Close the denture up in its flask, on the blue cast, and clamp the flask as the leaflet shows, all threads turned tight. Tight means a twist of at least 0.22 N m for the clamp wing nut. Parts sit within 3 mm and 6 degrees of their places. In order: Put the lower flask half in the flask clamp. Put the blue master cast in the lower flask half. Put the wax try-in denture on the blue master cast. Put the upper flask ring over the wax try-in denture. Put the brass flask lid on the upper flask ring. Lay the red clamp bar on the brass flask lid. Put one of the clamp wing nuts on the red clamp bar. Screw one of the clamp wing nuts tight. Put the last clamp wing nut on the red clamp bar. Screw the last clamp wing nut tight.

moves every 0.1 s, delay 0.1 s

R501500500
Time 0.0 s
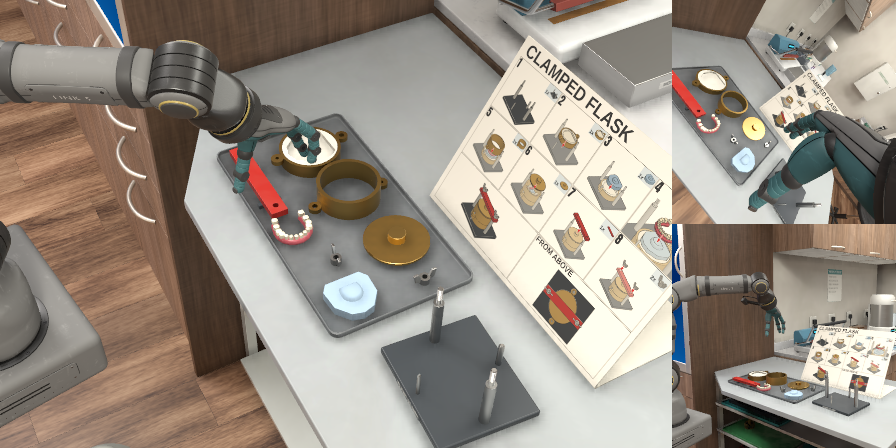C546 R480685455500600500580500560080t513490603i518589604m503590605e384650447

B501496499
B504487495
B508474489
B513461483
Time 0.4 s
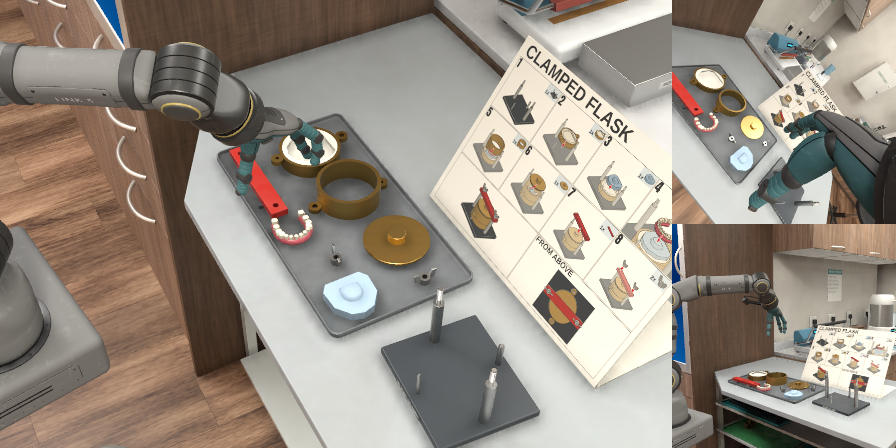C546 R482685452500600500580500560080t513490603i518589604m503590605e386650446

B516450479
B518442476
B519437474
B520435474
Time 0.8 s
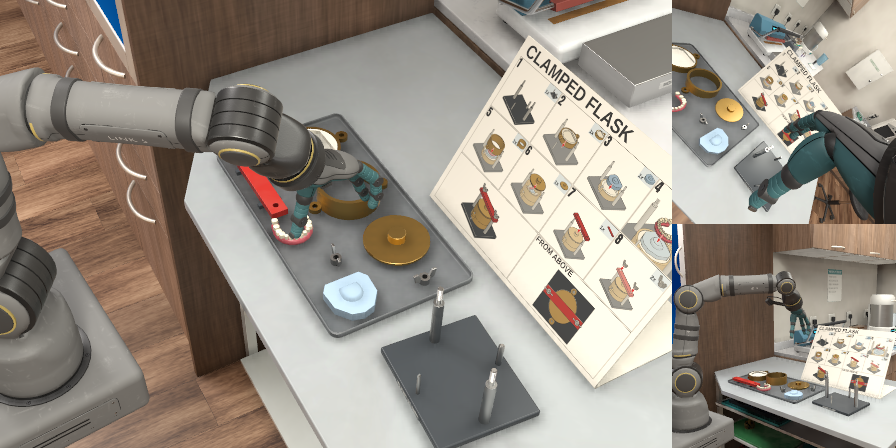C546 R500685432500600500584500555080t513490603i518589604m503590605e402650433

B520437474
B518442476
B515450479
B512460484
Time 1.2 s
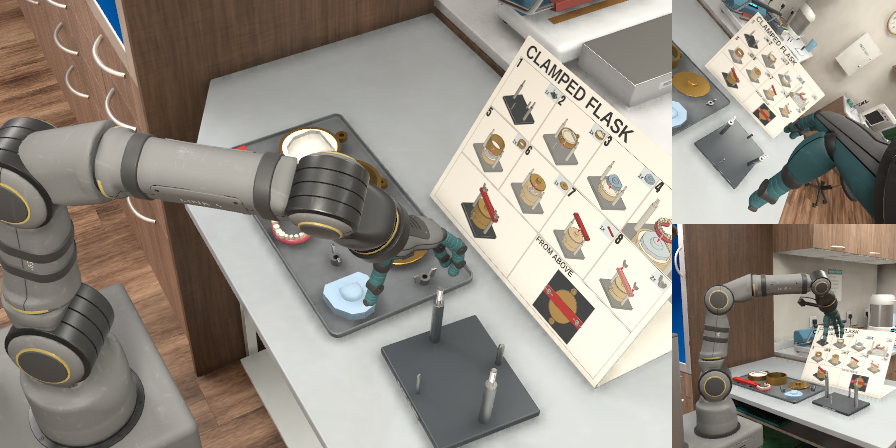C546 R521685408500600500587500549080t513490603i518589604m503590605e423650415

B509472488
B505486494
hold
hold
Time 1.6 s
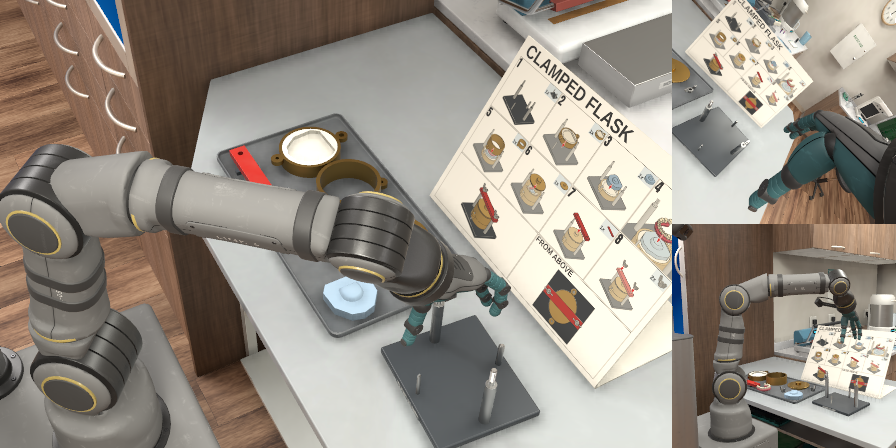C546 R528685397500600500589500546080t513490603i518589604m503590605e432650406

hold
hold
hold
hold
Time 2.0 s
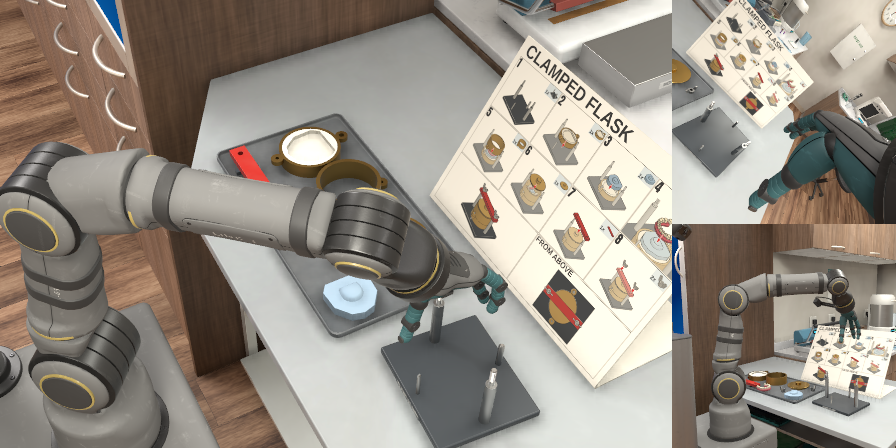C546 R528685398500600500589500546080t513490603i518589604m503590605e432650406

R499498506
R497498514
R493501525500498500500
R490506535500497500500
R487513544500496501500
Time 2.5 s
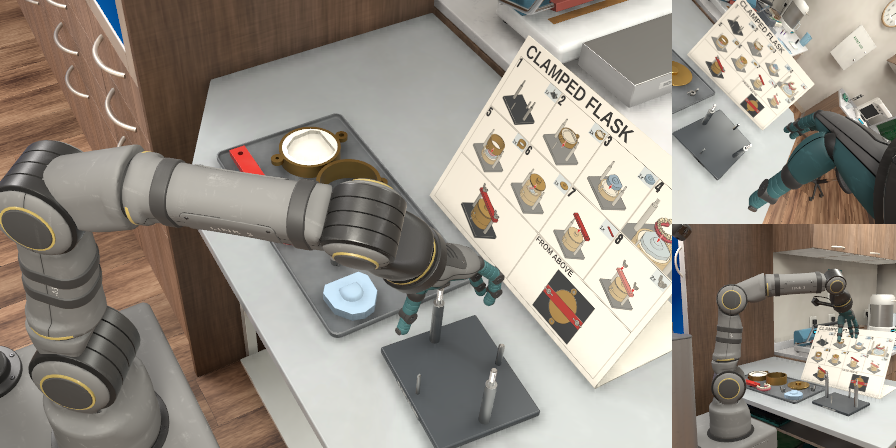C546 R527685401500600500588500547080t513490603i518589604m503590605e430650406

R484519553500495501500
R482523559500495501500
R481526563500494500500
R481527565500493500500
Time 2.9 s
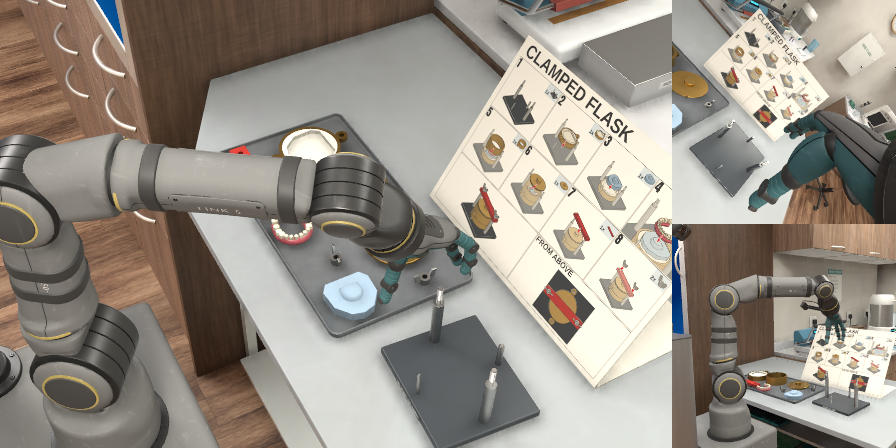C546 R522690416500600500586500551080t513490603i518589604m503590605e424650408

R481528565500493500500
R481528566500492501500
R481529565500492501500
R481529565500492501500
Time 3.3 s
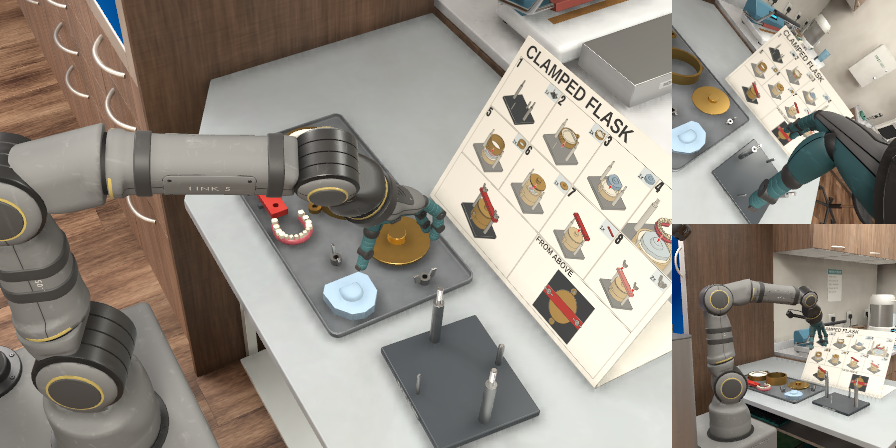C546 R516698437500600499582500557080t513490603i518589604m503590605e419650409

R481529565500492501500
R480529565500492500500
R480529565500492500500
R480528565500492500500
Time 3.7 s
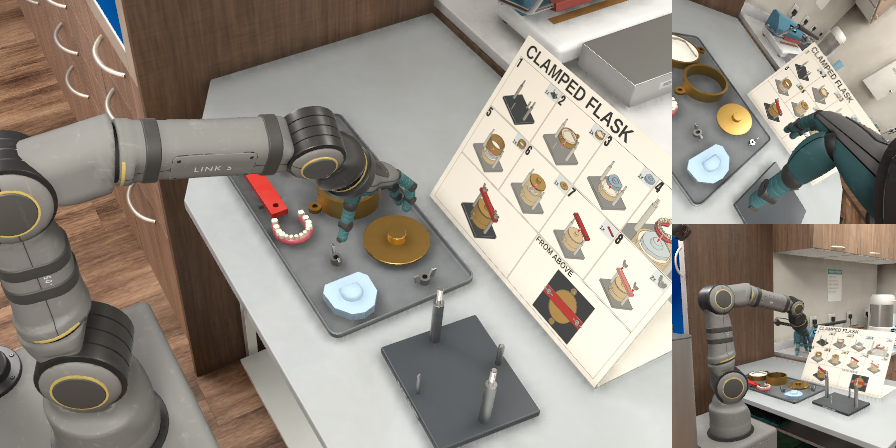C546 R510708457499600499577502564080t513490603i518589604m503590605e420650410

R481528565500492501500
R481528566500492501500
R481528566501492501500
R481528566501492500500
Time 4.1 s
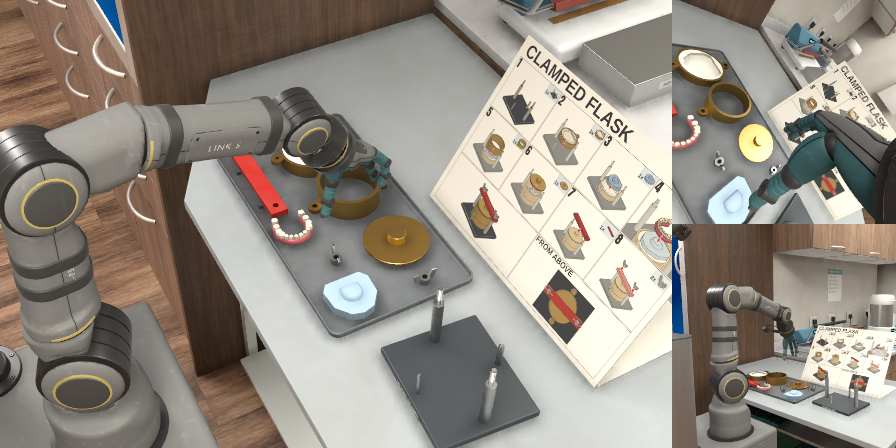C546 R503717478498600498571503570080t513490603i518589604m503590605e427650412

R480528565501492500500
R481528565500492500500
R480528566500492500500
R481529566500493500500
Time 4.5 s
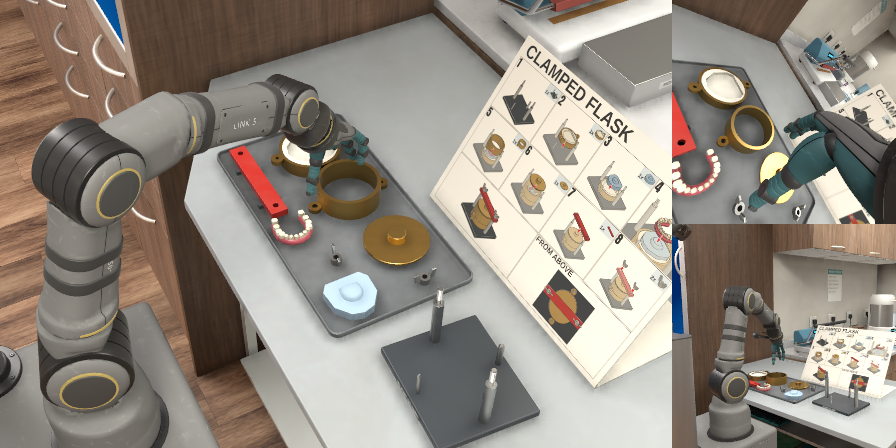C546 R497726498498600497565503576080t513490603i518589604m503590605e440652417

R481529565501493500500
R482530563501493500500
R483529561500494500500e522529544
R484528555500495500500e517530542
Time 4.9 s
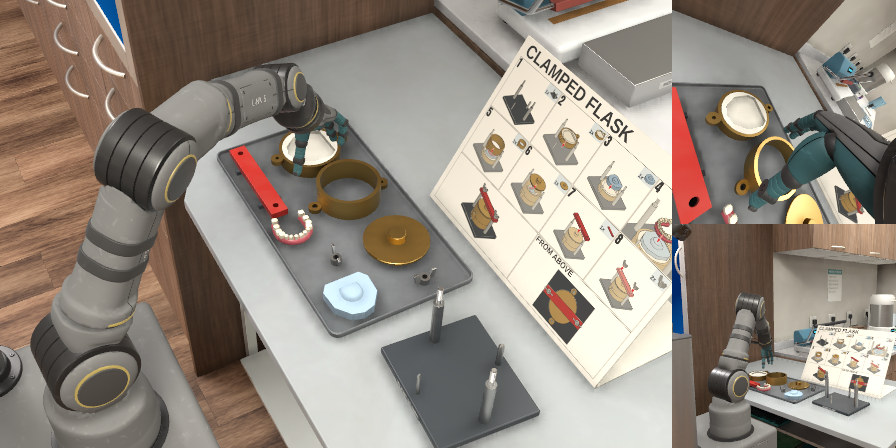C546 R491735519498600497558504581080t513490603i518589604m503590605e451659430

R487526547500496500500
R490523536500496499500
R494520526
R497513515
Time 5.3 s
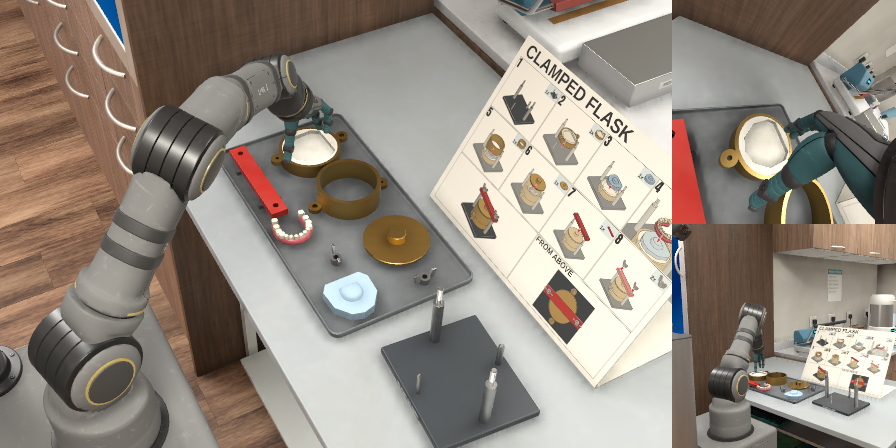C546 R486743535497600496554504584080t513490603i518589604m503590605e456668442

R499507507
R500502501501500500500
hold
R501500499
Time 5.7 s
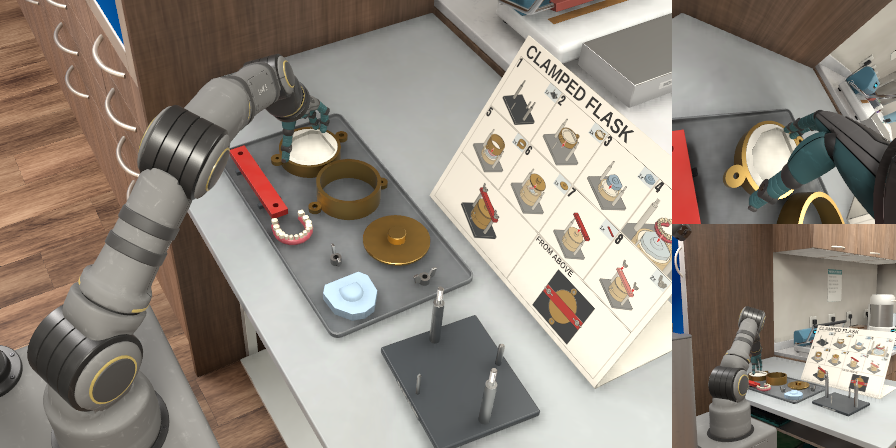C546 R485747539498600496553504585080t513490603i518589604m503590605e456671446

hold
Rt500496499i500497501m500515497
Ri500488503m500520493
Ri501477504m500519493
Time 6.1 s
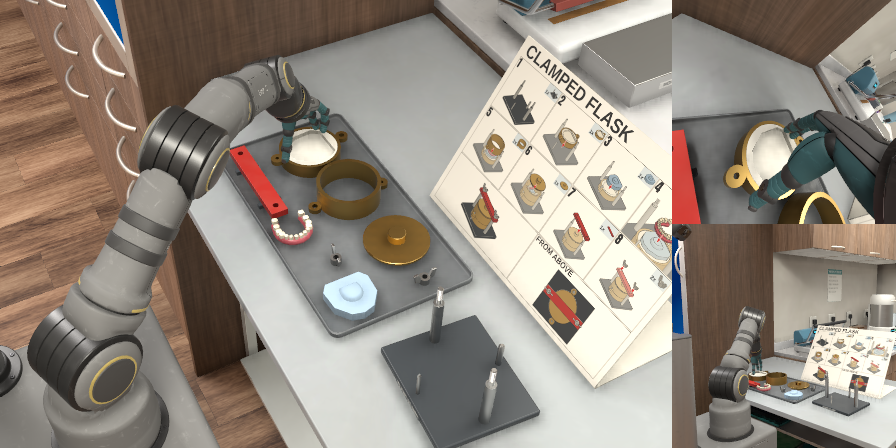C546 R485747539498600497553504585080t513489603i518589604m503592605e456671446

Ri502477503m500514494
Ri501477500m500509496
Ri500477497m500507497
Ri498478495
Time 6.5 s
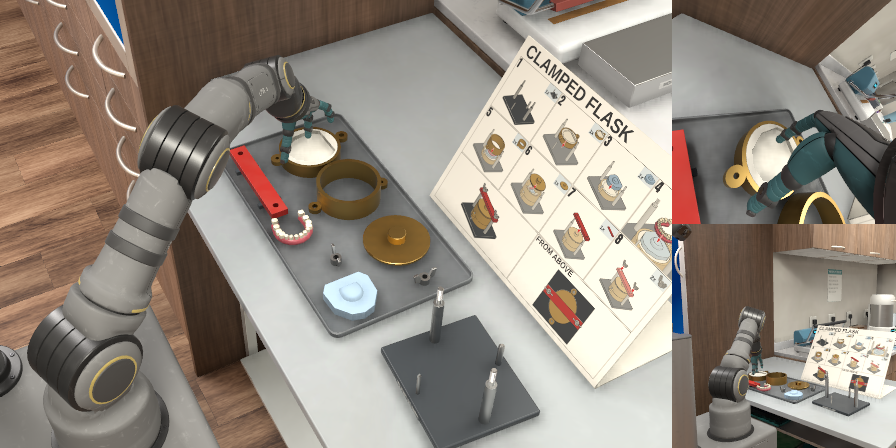C546 R485747539498600497553504585080t513486602i519564608m503614597e456671446

Ri498480493
Ri498486494
Ri499491494
Ri499494495
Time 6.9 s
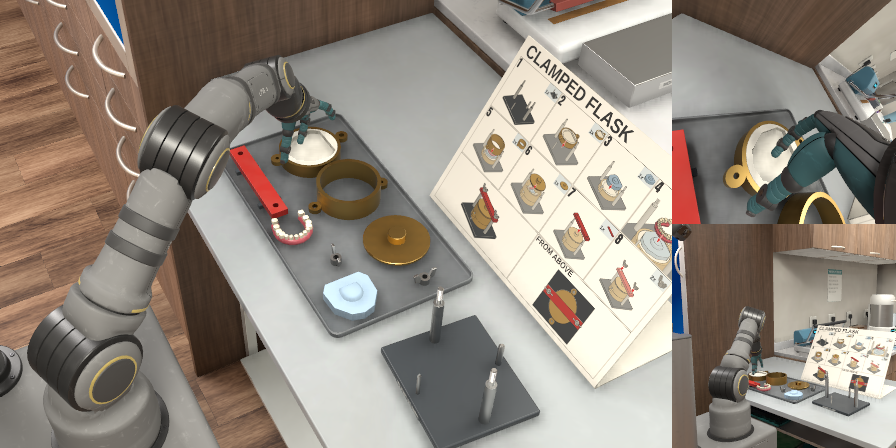C546 R485747539498600497553504585079t513486602i517539602m503618596e456671446

Ri500496495
Ri500496495
Ri500496495
Ri500496494
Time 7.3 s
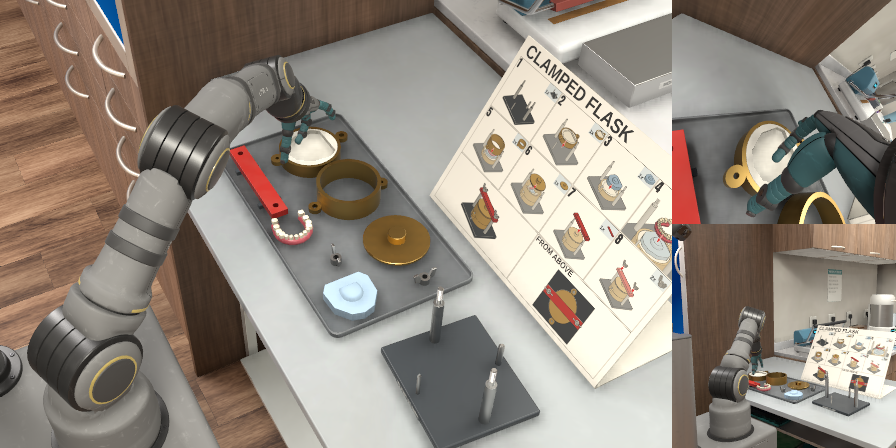C546 R485747539498600497553504585076t513486602i517532595m503618596e456671446

Ri499497494
R501499499i500498494
R501498498i500498494
Ri500498494
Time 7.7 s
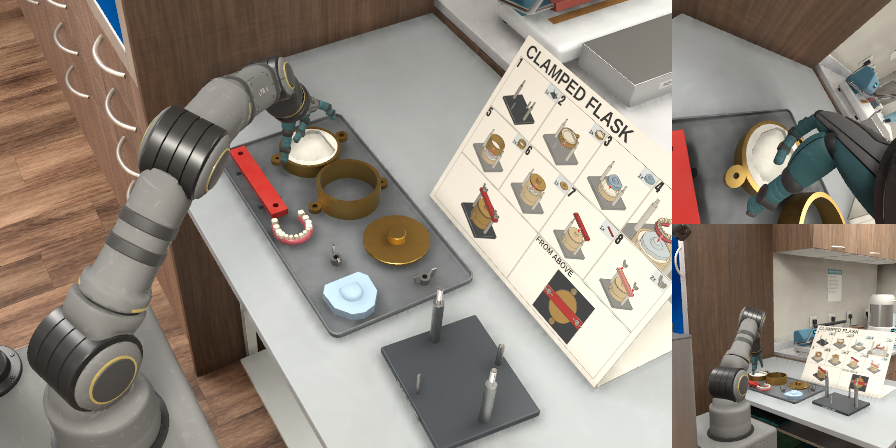C546 R485747539498600497553504585074t513486602i516528588m503618596e456671446

Ri500499494
Ri500499494
Ri500500494
Ri500500494
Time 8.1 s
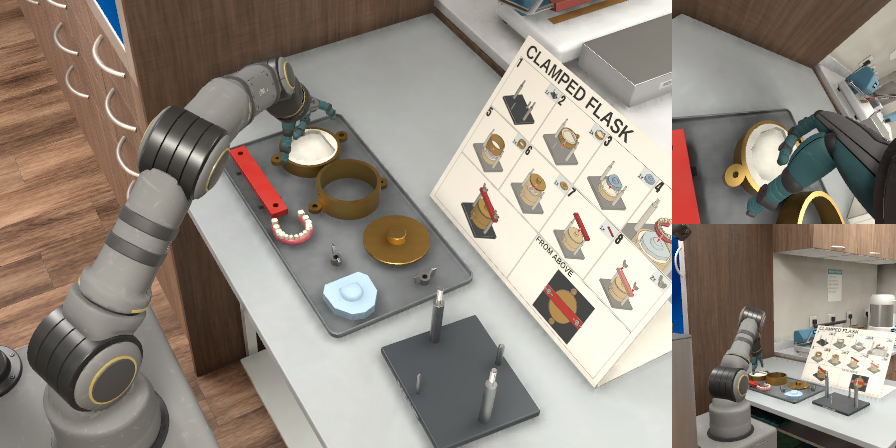C546 R485746539498600497553504585073t513486602i516526580m503618596e456671446

R501500500i500500494
R502504500i500500494
R502509500i500500495
R502514499
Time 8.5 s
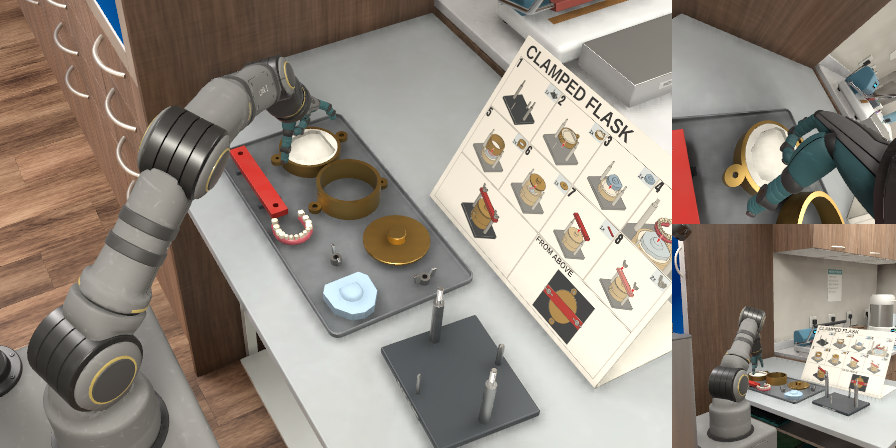C546 R485747539498600497553504585073t513486602i516526573m503618596e456671446

R501515499
R501513499
R501511499
hold
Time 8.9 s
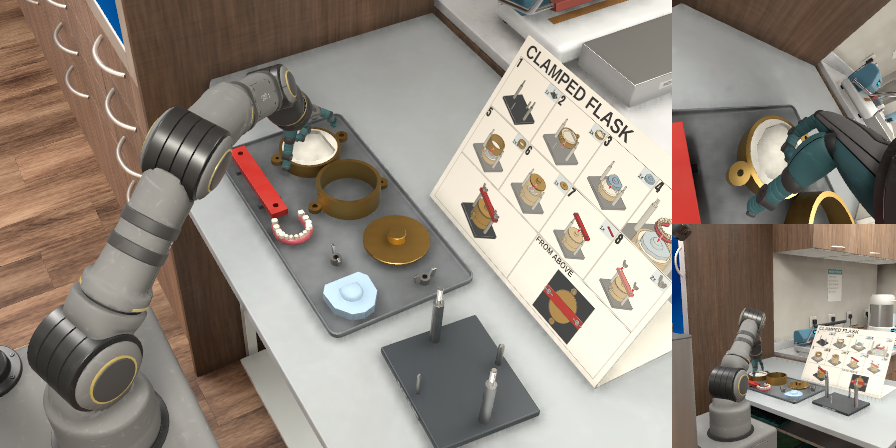C546 R485751539498600497553504585073t513486602i516526570m503618596e456672447

hold
hold
hold
Rt502512503m500493504
Rt503525503m500483509
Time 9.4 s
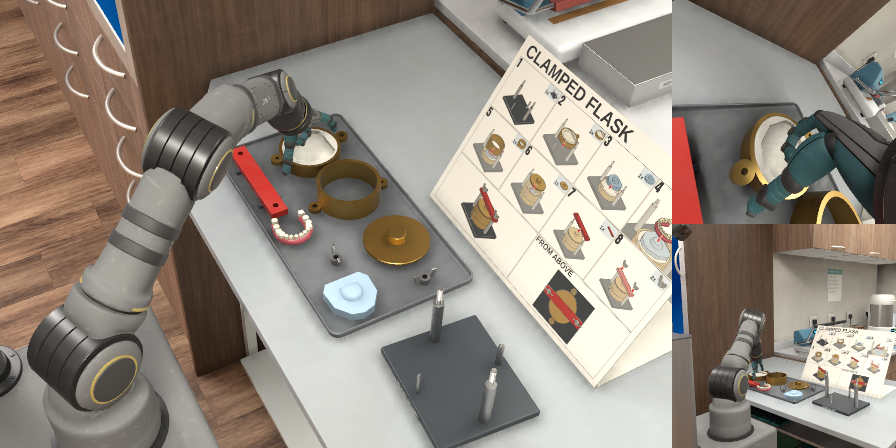C546 R485753539498600497553504585073t513486602i516526570m503618596e456673448

Rt504535503m500478511
Rt502522503m500477509
Rt500509500m499477508
Rt501521500
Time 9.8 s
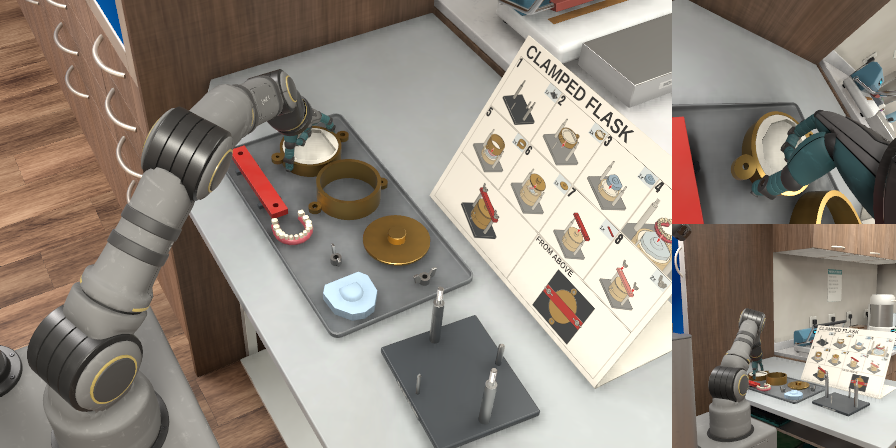C546 R485753539498600497553504585056t516499605i516526570m502610600e456673447

Rt501523499m500479507
Rm501482506
Rt499523500
Rm502481507
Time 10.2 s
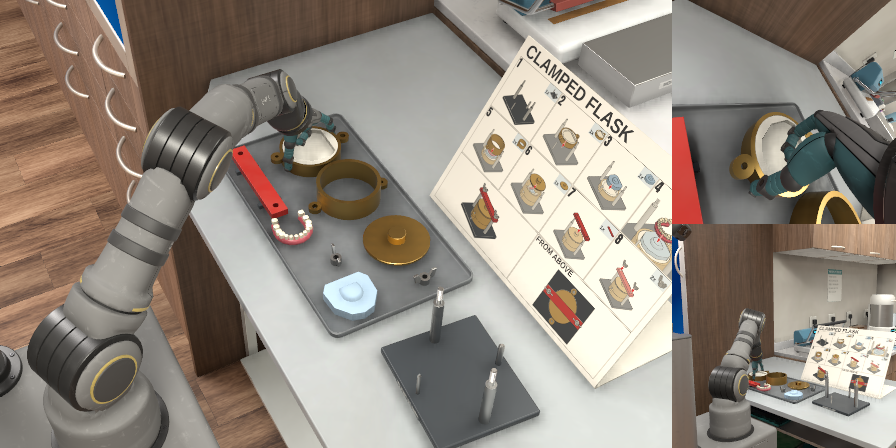C546 R485753539498600497553504585055t518499605i516526570m501608601e456673447

hold
Rt498521500m503480507
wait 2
R501490499
R501479498
R503465494
R505454487
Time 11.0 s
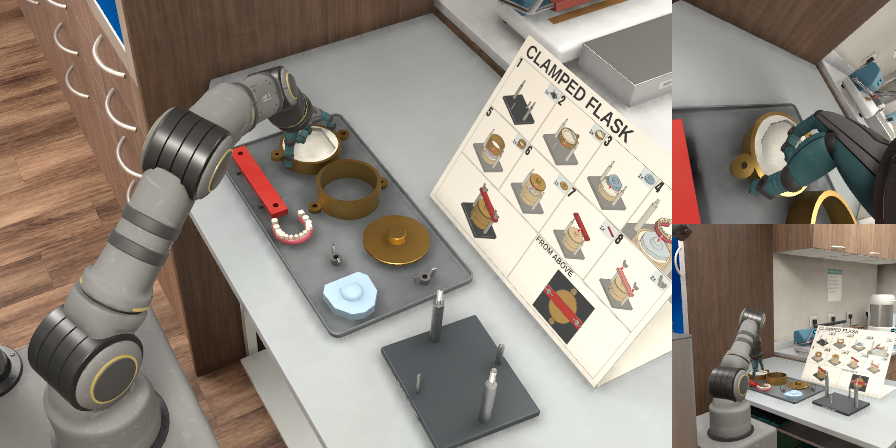C546 R486750539498600497553504585055t518499605i516526570m502608601e456672447

R510447476500501500500
R516446465
R522452453
R526461443
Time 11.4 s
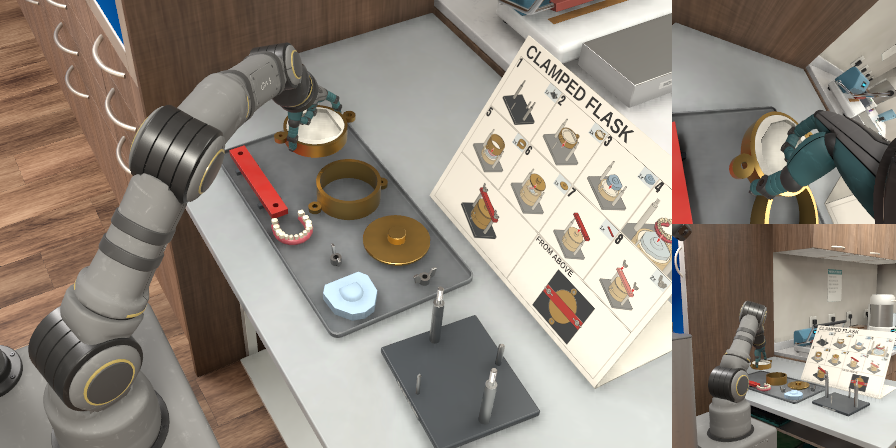C546 R489735532498600497554504584055t518499605i516526570m502608601e455666439

R528471436500501500500
R530478432
R531483431
R532486430
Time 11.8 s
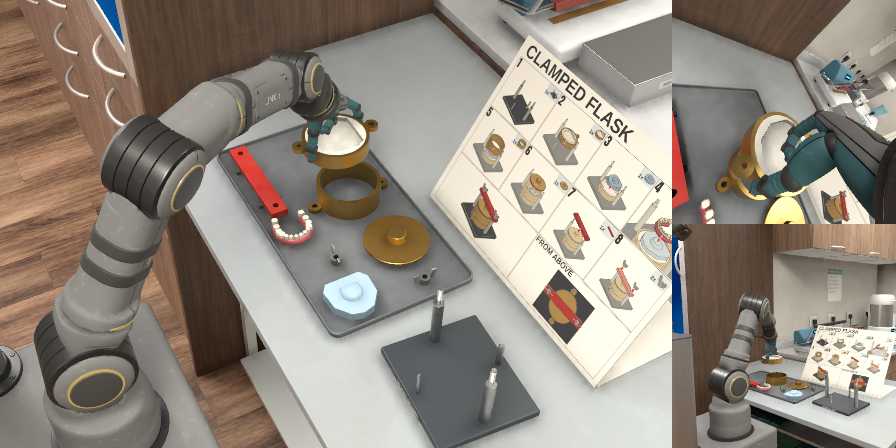C546 R497726513498600497554503584055t518499605i516526570m502608601e452658425

R532487430500501500500
R532487430
R532487429
R532487429500501500500
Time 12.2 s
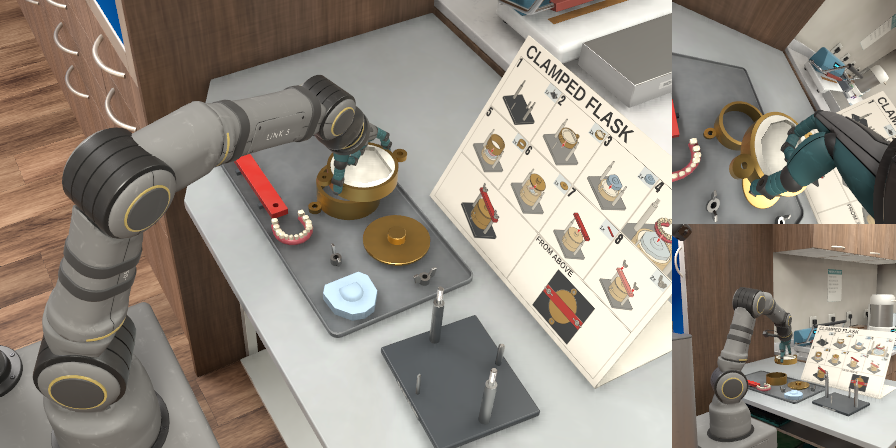C546 R507722491498600497555503584055t518499605i516526570m502608601e446653414

R531487429
R532486430
R532486430500501500500
R532486430e501500487
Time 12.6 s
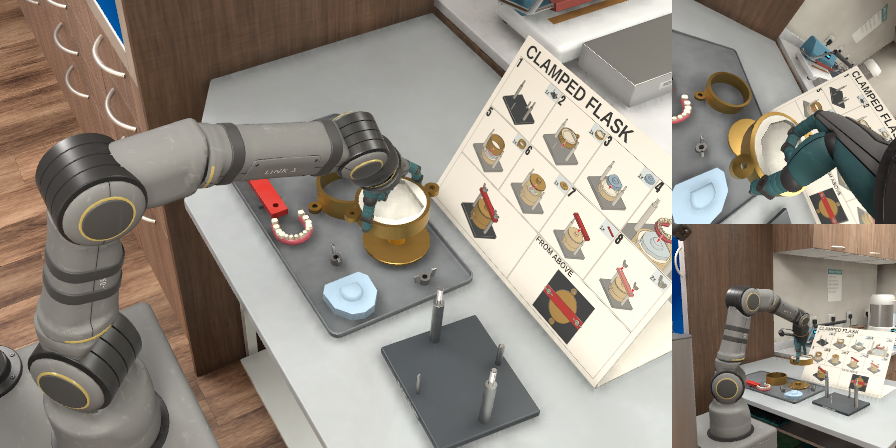C546 R517719469498600497556503583055t518499605i516526570m502608601e440652410

R531487430
R531487431499501500500
R530488433
R529489437
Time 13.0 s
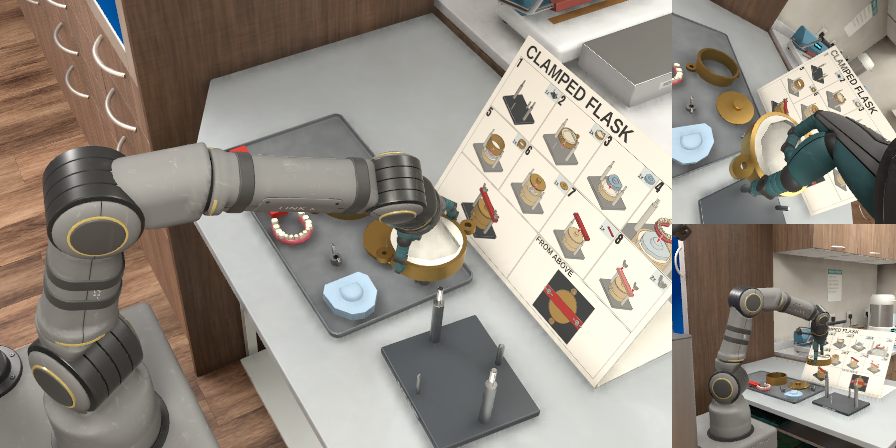C546 R527715447498600497556503583055t518499605i516526570m502608601e441652406

R525494444500501500500
R521501452
R516513463
R512524474
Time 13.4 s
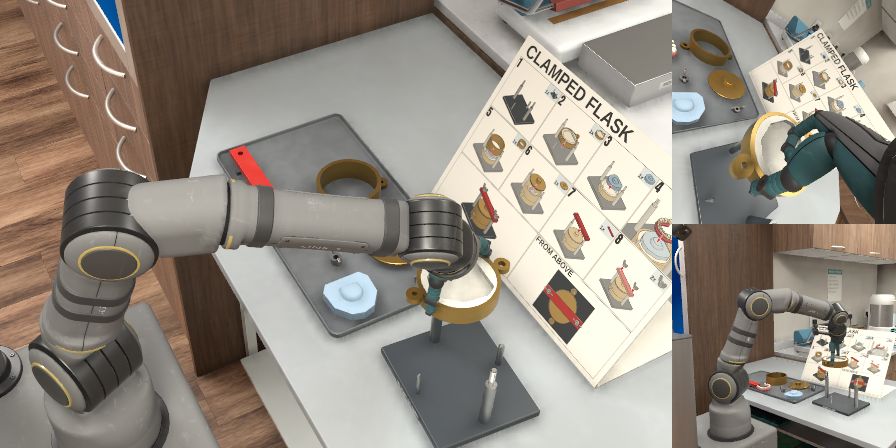C546 R535714430498600497557504582055t517499605i516526570m502608601e446654400

R507538484
R504548492
R501552497
R500550500
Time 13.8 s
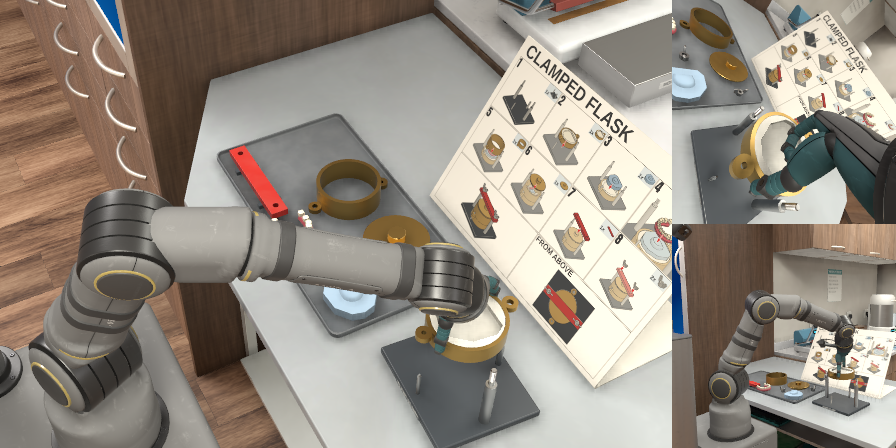C546 R537726424498600497557504582055t517499605i516526570m502608601e450656396

R500542500
R500532500e511508489
R500519500
hold
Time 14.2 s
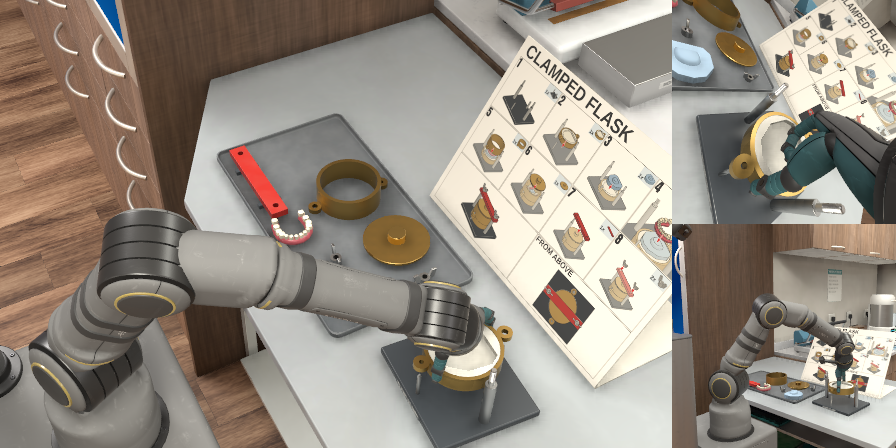C546 R537740424498600497557504582055t517499605i516526570m502608601e455659393

hold
hold
hold
hold
hold
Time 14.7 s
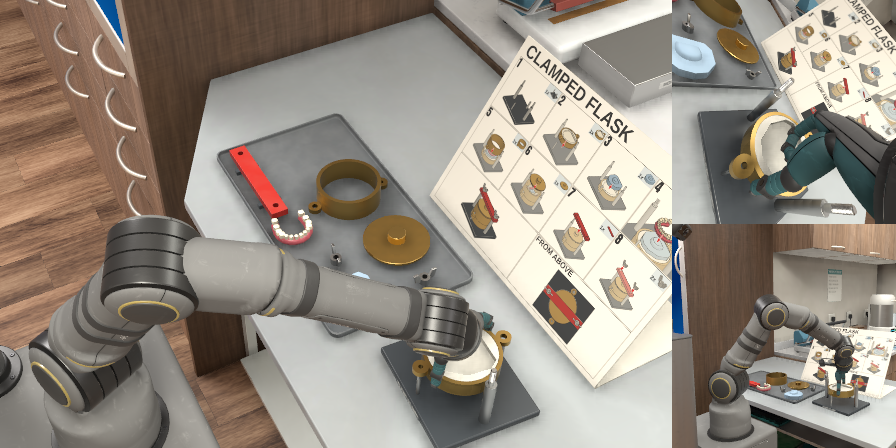C546 R537741424498600497557504582055t517499605i516526570m502608601e456660391

R500498501
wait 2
R500498501501501499500
R499499500
R499500500
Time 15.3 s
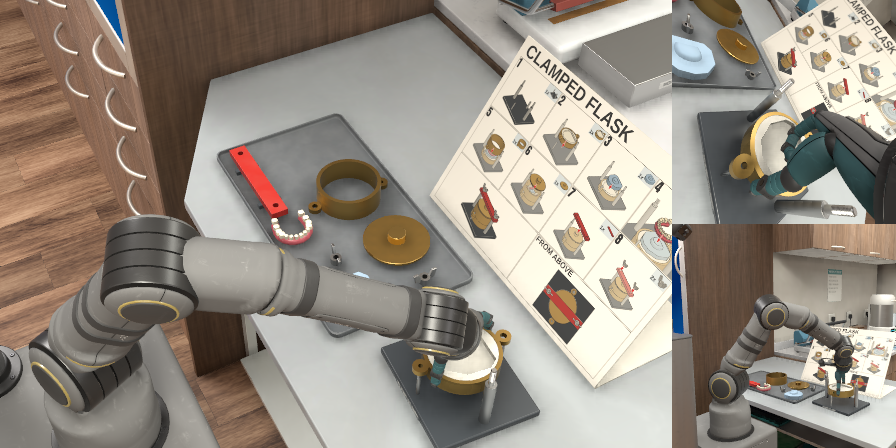C546 R537741425498600497557504582055t517499605i516526570m502608601e456660391

R500502500
R500504500
R500505500
R500506500
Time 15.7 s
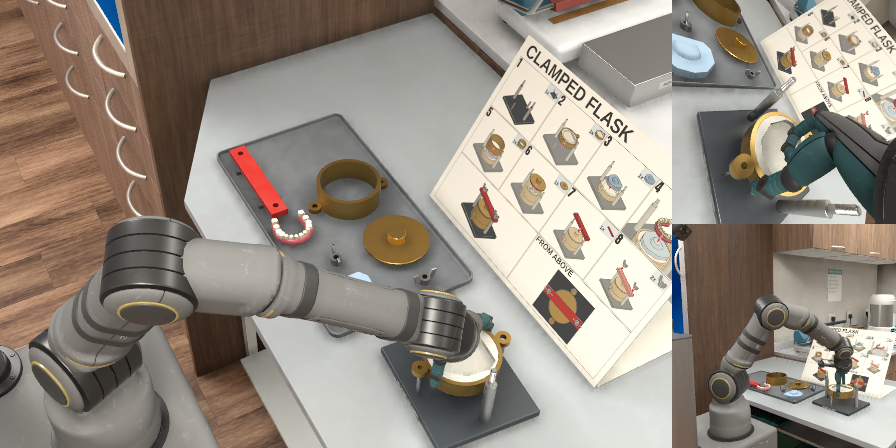C546 R537742424499600497558503582055t517499605i516526570m502608601e456660391

R500506500
R500506500
R500506500
R500506500
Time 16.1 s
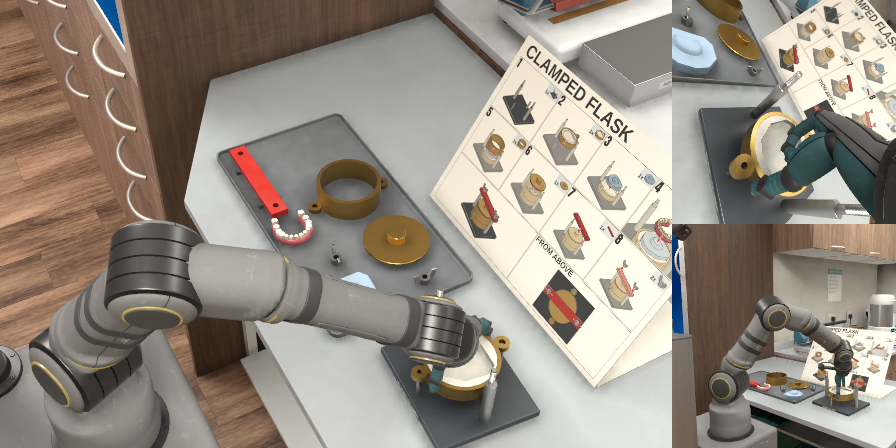C546 R537745424499600497558503582055t517499605i516526570m502608601e457660390

R500506500
R500506500
R500506501
R500506501
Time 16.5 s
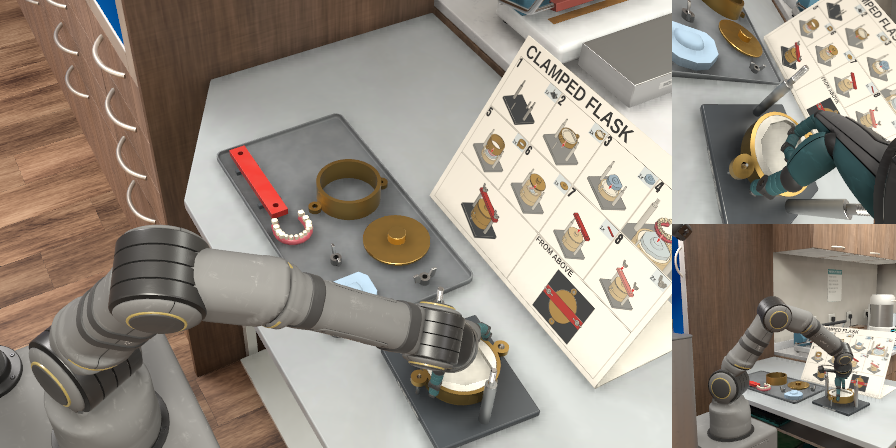C546 R537747424498600497558503582055t517499605i516526570m502608601e458661390

R500506500
R500505500
R500504500
R500503500
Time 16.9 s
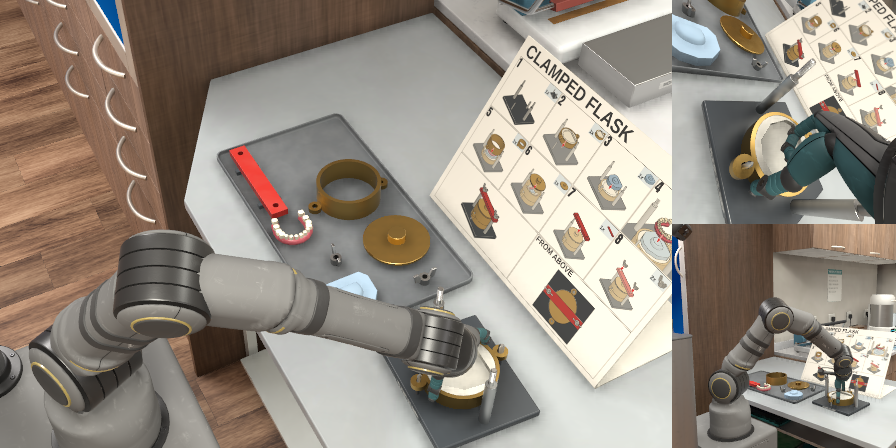C546 R537750424498600498558503582055t517499605i516526570m502608601e459662389

R500502500
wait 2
Rt496502501m500503499
Rt494484496m500514491
Rt494481494m500518487
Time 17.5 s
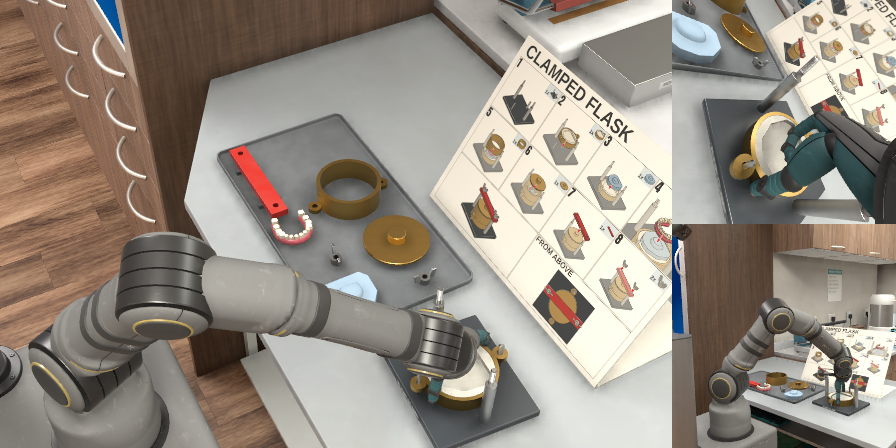C546 R537750424499600497558503582058t517497605i516526570m502610600e459662389

Rt495480492m500517486
R500501500t497488494m501504497
Rt498498499m501496503
Rt499503502m501493506
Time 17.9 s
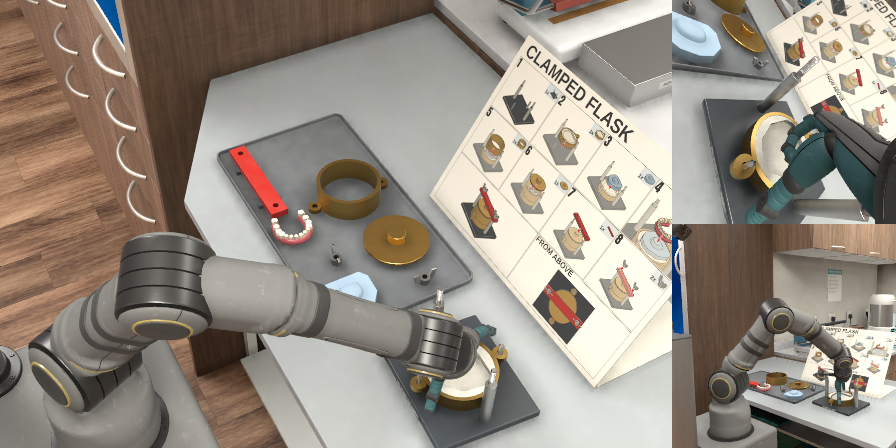C546 R537750424499600498558503582080t510477597i516526570m502626589e459662389

Rt500505503
Rm501498502
Rt500502501
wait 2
R500489501
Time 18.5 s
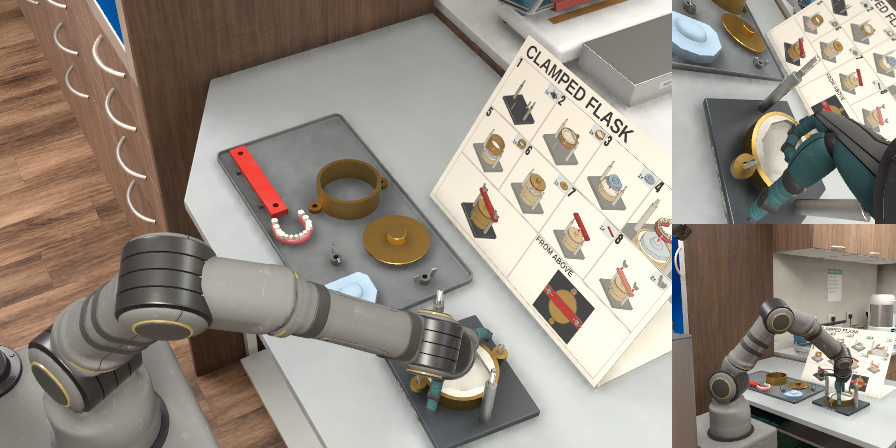C546 R537751424499600498558503582078t510482600i516526570m503620594e459662389

R500476501
R498461503500499500500
R495453506500498500500
R491452512500497500500
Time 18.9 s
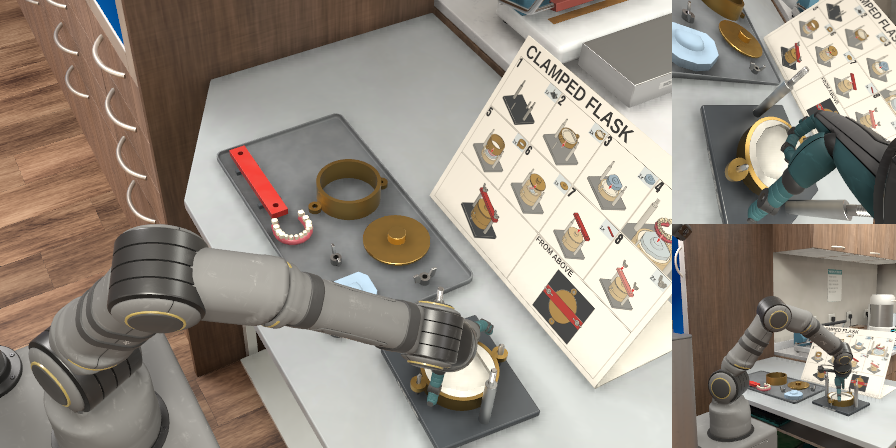C546 R537745425499600498558503582078t510482600i516526570m504620594e457660390

R486456518501496500500
R480465525501496500500
R474476530501496500500
R468488538501496500500
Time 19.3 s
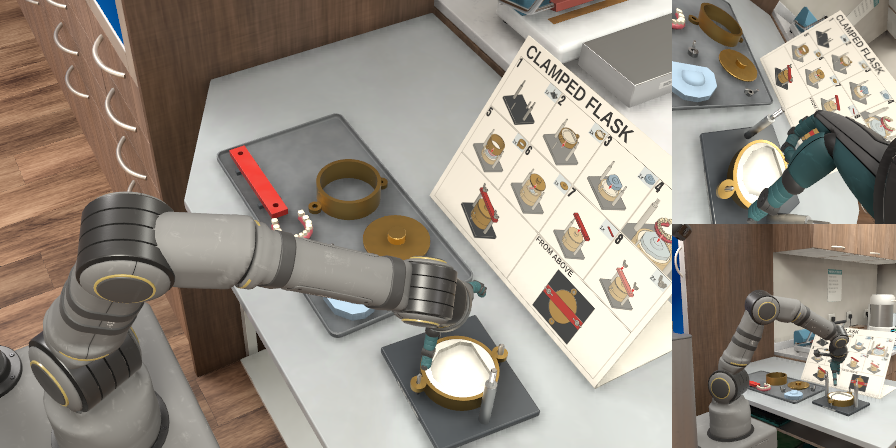C546 R533731429499600498555502584078t510482600i516526570m504620594e449655396

R464499543501495500500
R461510547501495500500
R460518549501495500500
R460523548501495500500
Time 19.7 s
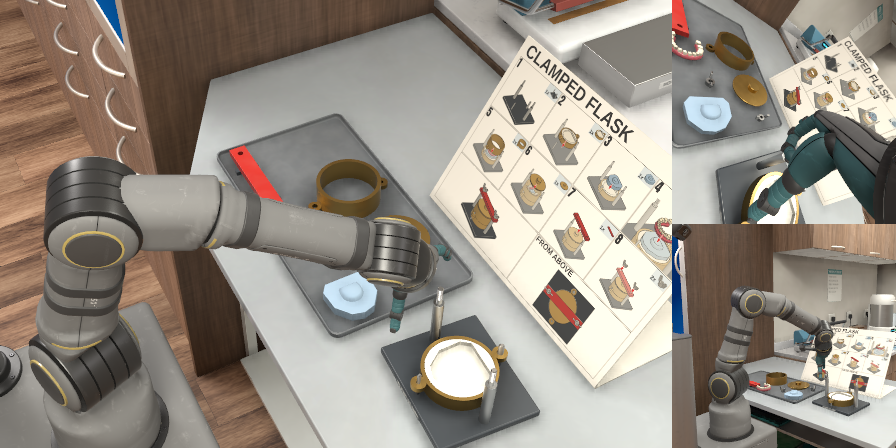C546 R522729442500600499551501586078t510482600i516526570m504620594e441652404

R461527546501495500500
R465529540500496500500
R471531534500496500500
R479530525
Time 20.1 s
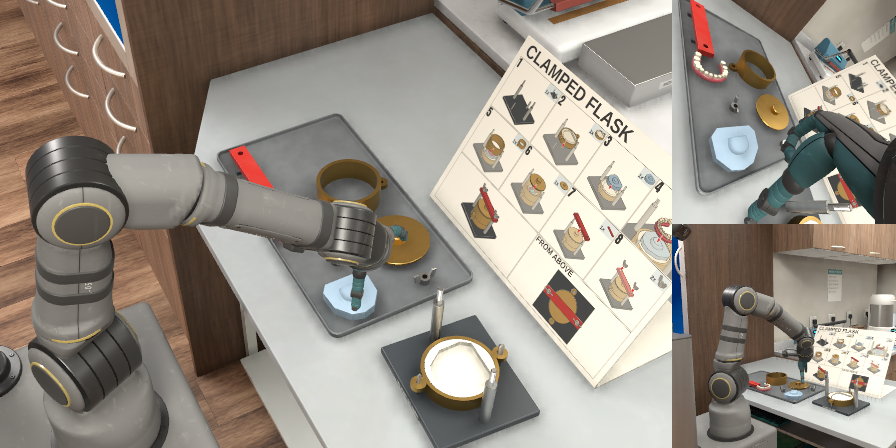C546 R510737457500600500546500589078t510482600i516526570m504620594e437651409

R487528516
R493519508501499500500
hold
hold
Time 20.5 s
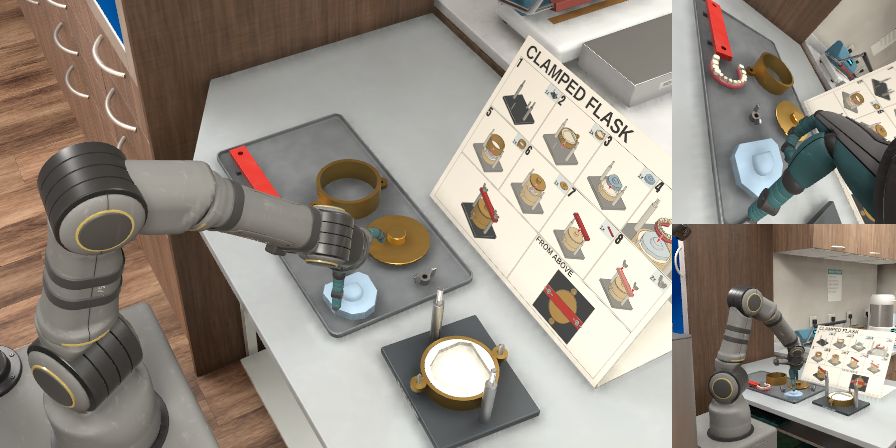C546 R504746463500600499544500590078t510482600i516526570m504620594e441652407

hold
R501500500
hold
Rt503509504i501515527m500469511
Rt503507503i502547538m500474510
